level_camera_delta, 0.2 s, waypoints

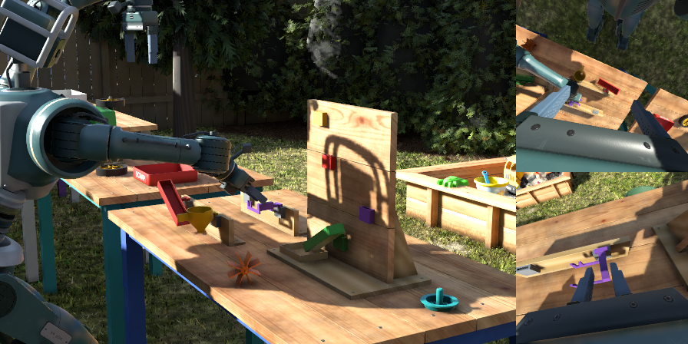R -2 489 2097, 67 66 34, 45 0 -89, 30. L -309 96 2054, 0 100 0, -60 0 80, 110. Base. Camera 594, 0 19 98, 100 1 0

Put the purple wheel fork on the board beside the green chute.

R502502499500500501500 L500500500 B500500500
